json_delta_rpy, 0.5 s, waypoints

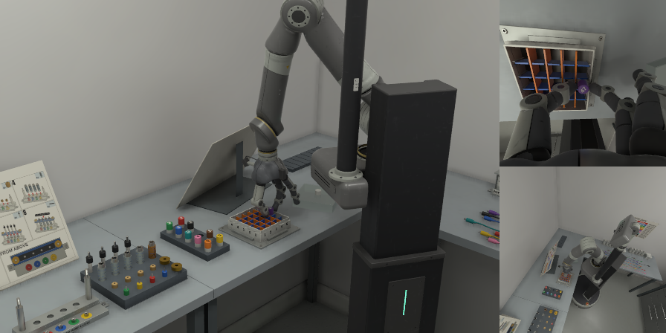R 261 259 60, 5 -8 -100, 51 -85 9, 22, tips 0 -24 176, 30 96 176, 0 22 177, -30 95 176. Camera -1583 871 976, 89 -26 -37, -28 -96 1

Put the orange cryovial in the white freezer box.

{"arm": {"position": {"x": -18.0, "y": 28.6, "z": 37.1}, "rotation": {"roll": 0.2, "pitch": 0.1, "yaw": 4.8}, "grip": 0.17, "thumb": {"thumb_x": 0.0, "thumb_y": -2.0, "thumb_z": 0.0}, "index": {"index_x": 0.0, "index_y": 18.4, "index_z": -11.0}, "middle": {"middle_x": 0.0, "middle_y": 2.0, "middle_z": 0.0}, "ring": {"ring_x": 0.0, "ring_y": 18.1, "ring_z": -10.0}}}
